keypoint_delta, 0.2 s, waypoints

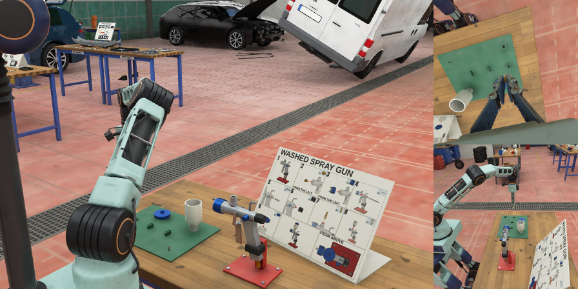R -282 580 1429, 0 100 0, -80 0 60, 7. Base. Camera 743, 0 31 95, 100 0 0

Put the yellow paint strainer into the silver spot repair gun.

R533466473494500504505500495
